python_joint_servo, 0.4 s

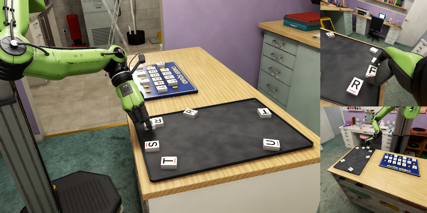R joints -29 49 114 -91 137, 290 -494 927, 30 -16 -94, -32 -94 5, 21, tips 15 22 124, 15 72 125, 7 44 67, -10 41 60. Torso joints 849. Base. Camera 28 -1113 1344, 39 79 -48, 88 -48 -7
arm.servo_j([-0.503, 0.849, 1.982, -1.587, 2.396])
arm.gripper.move(0.021)
arm.move_thumb(0.015, 0.022, 0.124)
arm.move_index(0.015, 0.072, 0.125)
arm.move_middle(0.007, 0.044, 0.067)
arm.move_ring(-0.010, 0.041, 0.060)
torso.move(0.849)
base.move(0.000, 0.000, 0.000)

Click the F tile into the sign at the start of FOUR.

arm.servo_j([-0.436, 0.773, 2.113, -1.436, 1.990])
arm.gripper.move(0.006)
arm.move_thumb(0.015, 0.029, 0.123)
arm.move_index(0.015, 0.065, 0.124)
arm.move_middle(0.007, 0.044, 0.065)
arm.move_ring(-0.010, 0.042, 0.057)
